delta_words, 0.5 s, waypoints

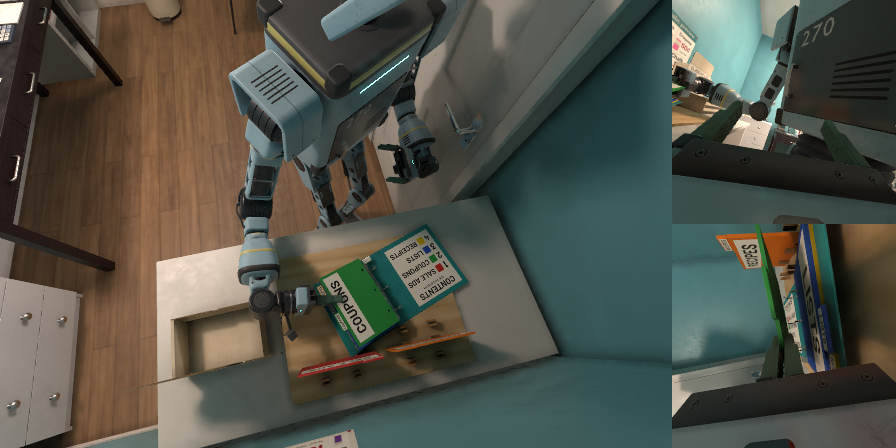R 22 878 114, 97 21 9, -19 97 -16, 4. L 188 875 568, -83 -50 -24, -20 -13 97, 110. Base. Camera 1795, 2 93 37, 100 -2 0

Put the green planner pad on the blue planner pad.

R right 4 down 19 near 6 tipaway 2 cw 2 tipright 1 close 4 L right 0 B500500500
